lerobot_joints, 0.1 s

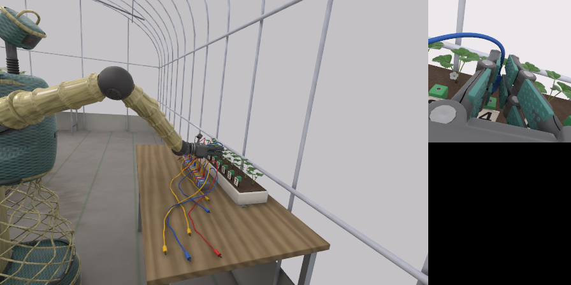R joints 117 32 33 95 -5 53 139, 1020 -268 173, 100 -5 -8, -5 -100 0, 10. Torso joints 565. Base. Camera 486 -1358 498, 40 89 -23, 92 -39 10
{"j1.pos": 117.0, "j2.pos": 32.0, "j3.pos": 32.9, "j4.pos": 94.8, "j5.pos": -4.6, "j6.pos": 53.4, "j7.pos": 138.9, "grip.pos": 9, "t1.pos": 565.2, "forward.pos": 0.0, "left.pos": 0.0, "turn_left.pos": 0.0}

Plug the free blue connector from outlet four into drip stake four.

{"j1.pos": 116.4, "j2.pos": 31.8, "j3.pos": 32.4, "j4.pos": 94.8, "j5.pos": -5.1, "j6.pos": 53.8, "j7.pos": 139.7, "grip.pos": 0, "t1.pos": 566.2, "forward.pos": 0.0, "left.pos": 0.0, "turn_left.pos": 0.0}
